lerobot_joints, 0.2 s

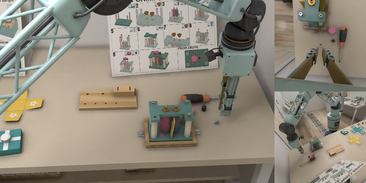R joints 57 55 66 0 60 -143, 560 -829 74, 0 0 -100, 100 -7 0, 19. Torso joints 46. Base. Camera -322 -510 869, 77 -3 -63, -5 -100 0
{"j1.pos": 57.4, "j2.pos": 54.9, "j3.pos": 65.6, "j4.pos": -0.3, "j5.pos": 59.7, "j6.pos": -143.3, "grip.pos": 11, "t1.pos": 45.8, "forward.pos": 0.0, "left.pos": 0.0, "turn_left.pos": 0.0}

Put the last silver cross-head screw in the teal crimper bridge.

{"j1.pos": 57.4, "j2.pos": 56.0, "j3.pos": 66.5, "j4.pos": -0.3, "j5.pos": 57.7, "j6.pos": -141.2, "grip.pos": 11, "t1.pos": 45.7, "forward.pos": -0.1, "left.pos": 0.0, "turn_left.pos": 0.0}
